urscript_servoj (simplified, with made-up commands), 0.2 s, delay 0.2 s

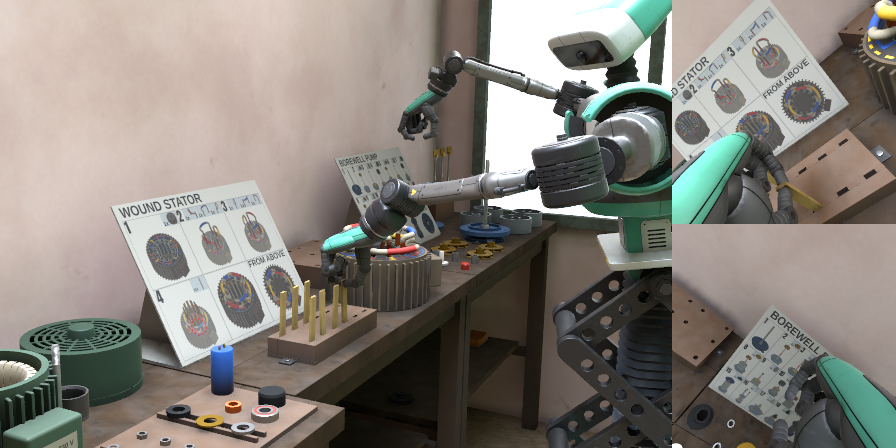R joints 147 82 -121 96 84 -80 27, 501 -473 1064, -12 3 -99, 96 -26 -12, 12, tips 18 28 107, 17 67 107, 7 43 74, -10 40 65, -22 39 59. L joints 86 70 -93 109 54 -40 39, 559 258 850, 11 -1 -99, -96 27 -11, 0, tips 18 -36 106, 19 -51 108, 6 -44 67, -10 -40 59, -21 -40 54. Torso joints 222. Base. Camera 260 1711 1250, 21 -96 -18, -98 -21 1
right: servoj([2.5652, 1.4353, -2.1136, 1.6691, 1.4632, -1.3901, 0.4773])
right: rq_move(223)
right: set_thumb([0.018, 0.028, 0.107])
right: set_index([0.017, 0.067, 0.107])
right: set_middle([0.007, 0.043, 0.074])
right: set_ring([-0.010, 0.040, 0.065])
right: set_little([-0.022, 0.039, 0.059])
left: servoj([1.5080, 1.2208, -1.6299, 1.8973, 0.9391, -0.6964, 0.6814])
left: rq_move(255)
left: set_thumb([0.018, -0.036, 0.106])
left: set_index([0.019, -0.051, 0.108])
left: set_middle([0.006, -0.044, 0.067])
left: set_ring([-0.010, -0.040, 0.059])
left: set_little([-0.021, -0.040, 0.054])
set_torso([0.222])
set_base([0.000, 0.000, 0.0000])

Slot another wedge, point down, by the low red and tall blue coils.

right: servoj([2.5656, 1.4362, -2.1135, 1.6695, 1.4630, -1.3903, 0.4769])
right: set_thumb([0.017, 0.028, 0.107])
right: set_little([-0.021, 0.039, 0.059])
left: servoj([1.5821, 1.2530, -1.5682, 1.9449, 1.0599, -0.8009, 0.6078])
left: rq_move(254)
left: set_thumb([0.018, -0.040, 0.104])
left: set_index([0.020, -0.048, 0.106])
left: set_middle([0.006, -0.045, 0.064])
left: set_ring([-0.011, -0.043, 0.057])
left: set_little([-0.021, -0.041, 0.052])
